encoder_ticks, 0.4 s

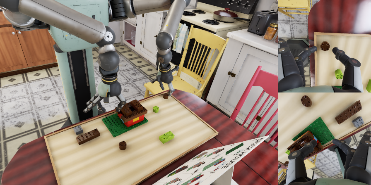R joints 117 10 -123 99 -58 22 -63, 518 -37 886, 0 0 -100, -50 -87 0, 43, tips 0 -31 144, 23 101 131, 0 30 146, -23 99 132. L joints 115 44 -135 116 -71 -1 -27, 463 338 819, 1 24 -97, 100 -3 0, 43, tips 0 31 145, 23 -101 131, 0 -29 147, -23 -103 129. Torso joints 659. Base. Camera 1050 -279 1411, -65 47 -60, 55 83 7
3381,2162,646,3170,1383,2300,1330,43,0,-31,144,23,101,131,0,30,146,-23,99,132,3361,2551,508,3364,1243,2033,1744,43,0,31,145,23,-101,131,0,-29,147,-23,-103,129,659,0,0,2048

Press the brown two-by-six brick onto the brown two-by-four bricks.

3356,2271,646,3212,1349,2248,1624,43,0,-32,144,23,103,129,0,30,146,-23,103,128,3360,2551,508,3363,1244,2032,1744,43,0,31,145,23,-104,128,0,-29,146,-23,-102,130,659,0,0,2048
